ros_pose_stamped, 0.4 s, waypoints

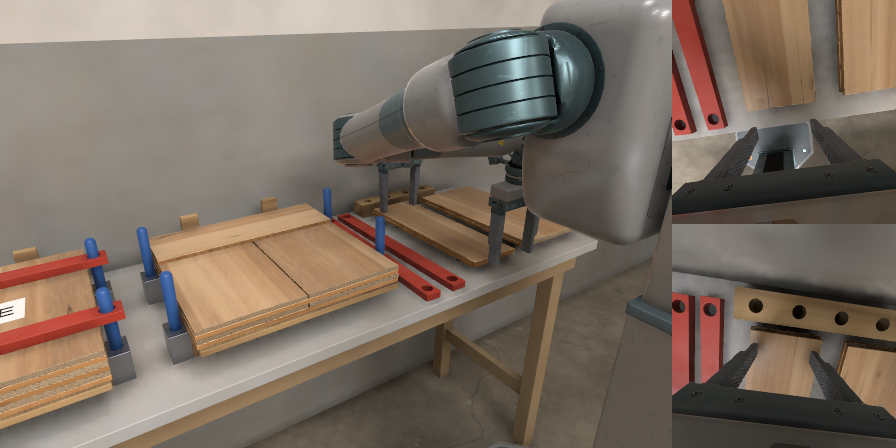R 705 -105 42, 0 0 -100, 1 -100 0, 95. L 299 -108 53, 0 0 -100, 1 -100 0, 96. Base. Camera -312 680 524, 80 -45 -39, -50 -87 -2
right_pose: {position: {x: 0.7051, y: -0.1052, z: 0.0419}, orientation: {x: -1.000, y: -0.005, z: -0.002, w: 0.000}}
right_gripper: {position: 0.0951}
left_pose: {position: {x: 0.2993, y: -0.1085, z: 0.0533}, orientation: {x: -1.000, y: -0.006, z: -0.001, w: 0.001}}
left_gripper: {position: 0.0964}
base: {forward: 0.0000, left: 0.0000, turn_left: 0.000}

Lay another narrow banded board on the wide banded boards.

right_pose: {position: {x: 0.6887, y: -0.1053, z: 0.0348}, orientation: {x: -1.000, y: -0.005, z: 0.000, w: -0.002}}
right_gripper: {position: 0.0955}
left_pose: {position: {x: 0.2996, y: -0.1080, z: 0.0513}, orientation: {x: -1.000, y: -0.006, z: -0.001, w: 0.000}}
